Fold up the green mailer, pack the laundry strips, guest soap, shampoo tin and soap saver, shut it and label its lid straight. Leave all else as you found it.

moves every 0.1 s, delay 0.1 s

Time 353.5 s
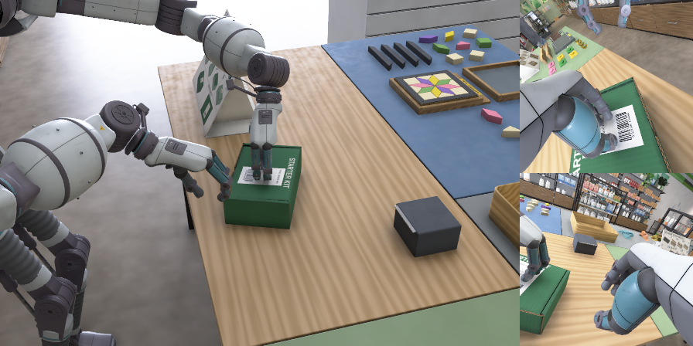C535 R462689498530595512592475470040t521528653i530588655m506588655e362633400 L488710546496600499500501600025t521465653i530419655m505419655e429647664

R501500501500500500500 L472496507t501500500
L476506505t501500500
L490510501e497503504
L499514500m500501500
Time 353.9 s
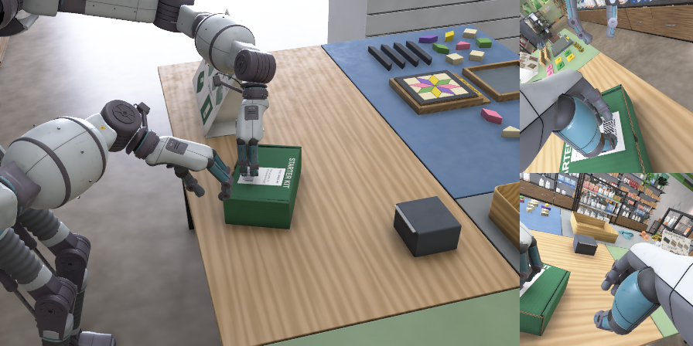C535 R462688498530595512592475470040t521528653i530588655m506588655e362632400 L479709548497600499500501600025t521465653i530419655m505419655e426647670

L501514499
L501509500500500500500
Lm500499501
Lt499499500
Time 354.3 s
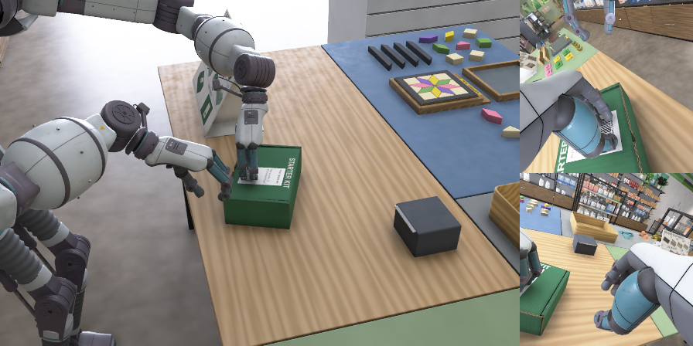C535 R462689498530595512592475470040t521528653i530588655m506588655e362632400 L480711547497600499500501600025t522465653i530419655m505420654e426647670

Lm501499501
L500509501
Lm501498501
R502500500 Lt498499500m500498501
R503500500
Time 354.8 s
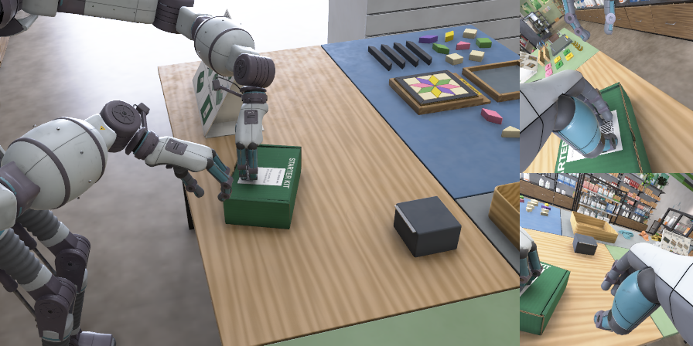C535 R462689498530595512592475470040t521528653i530588655m506588655e362632400 L480711547497600499499501600025t522465653i530419655m506420654e425647670

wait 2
Lm500498502
hold
Rt500497500i500503500m500503500 L500499501t498504500i500496500m500493502
Rt500494500i500506500m500506500 L500481501t497508500i500493500m500488502
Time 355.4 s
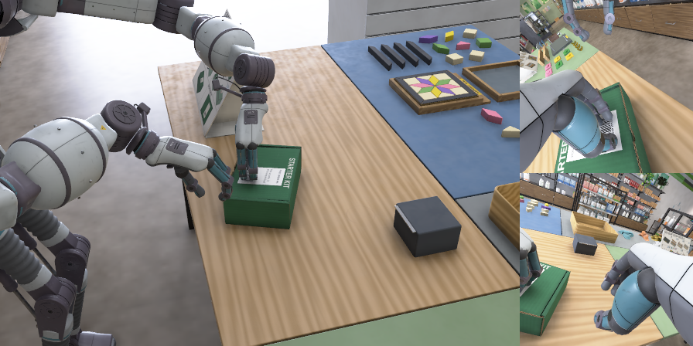C535 R463689498530595512592475470040t521528653i530588655m506588655e362633400 L480711547497600499499501600025t522465653i530419655m506420654e425647670

Rt500491500i500510500m500509500 L500467509t499511500i500490500m500484501e500483511
Rt500489500i500511500m500511500 L498465522t501511500i500489500m500490499e495480521
Rt500490500i500509500m500509500 L495474536t502511500i500489500m500492499e488485530
L494481546t501511500i500489500m500493499e482490536
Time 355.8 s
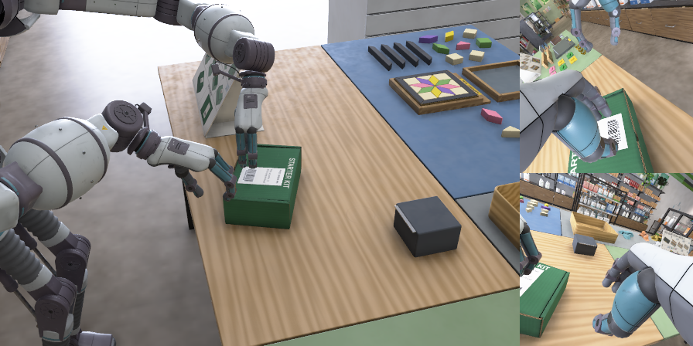C535 R463688498530594513592475470058t521519653i530598655m506598655e362632400 L479700552497600499499501600048t520475653i530409655m506405655e425642675

L496483551t500509500i500491500m500493500e479490538
L496484551e477489537
L495483551m500498500e476489535
L495482550e475488533
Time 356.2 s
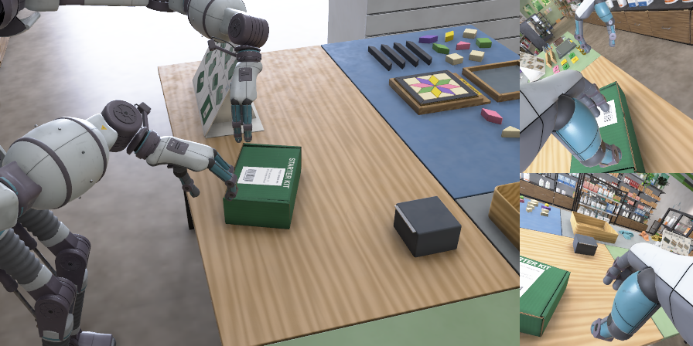C535 R463689498530595513592475470069t521513653i530603655m506603655e362633400 L477692572497600499499501600069t521486653i530397655m506397655e415637691

L495483551e475489531
L495484551e474488530
L496488540
L498494519
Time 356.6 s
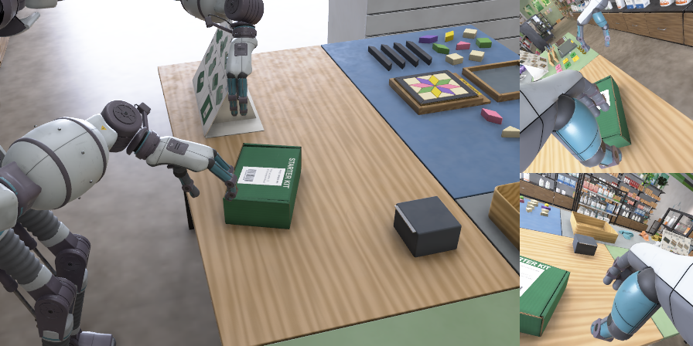C535 R463689498530595513592475470070t521513653i530603655m506603655e362633400 L474685594497600499499501600070t521487653i530397655m506396655e404632705

L500500504
hold
hold
hold
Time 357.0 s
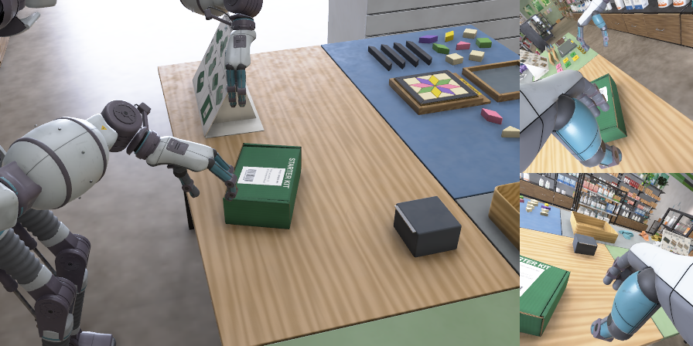C535 R463689498530595512592475470070t521513653i530603655m506603655e362633400 L473683599497600499499501600070t521487653i530397655m506397655e401631708

hold
R498500501
R498500501 L499501500
hold
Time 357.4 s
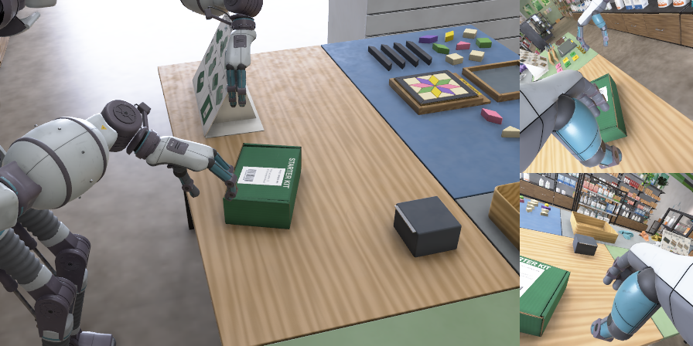C535 R463688498530595512592475470070t521513653i530603655m506603655e362633400 L473683599496600499499501600070t521487653i530397655m506397655e401631707

hold
L500500500
hold
hold
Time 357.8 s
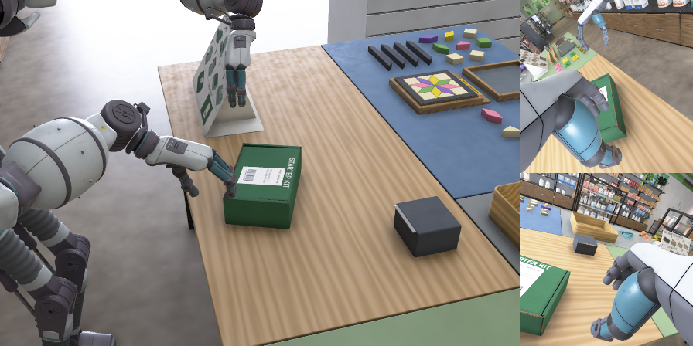C535 R463688498530595512592475470070t521513653i530603655m506603655e362633400 L473683599496600499499501600070t521487653i530397655m506397655e401631708

hold
hold
hold
hold
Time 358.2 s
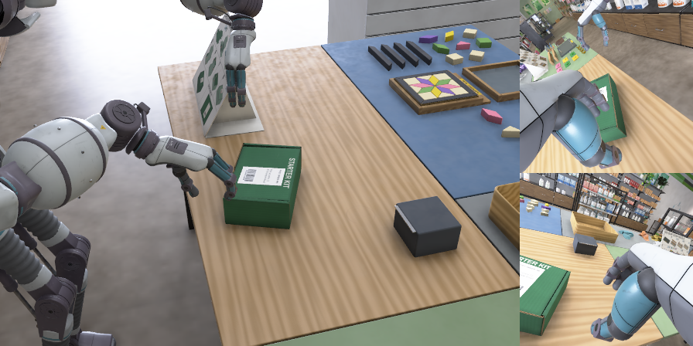C535 R463688498530595512592475470070t521513653i530603655m506603655e362633400 L473683599496600499499501600070t521487653i530397655m506397655e401631708

done
